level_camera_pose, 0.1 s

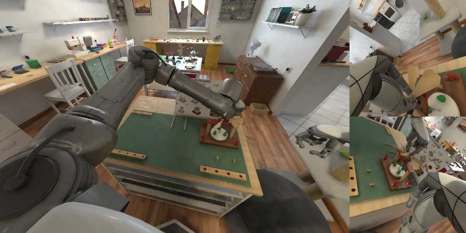R 521 406 260, 0 100 0, -51 0 86, 6, tips 17 35 123, 18 67 124, 7 47 80, -11 44 71. L 303 431 484, -10 97 24, -94 -1 -34, 1, tips 16 -37 135, 17 -61 136, 7 -49 70, -11 -46 63. Base. Camera 647, 0 66 75, 100 0 0
R630601315500600500449500586006t500500500i500500500m500500500r500500500 L576608371490597524406499466001t500500500i500500500m500500500r500500500 B500500500

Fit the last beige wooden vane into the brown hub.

Rt500501500i500499500 L575608371495597524406503466000t502492498i501508498
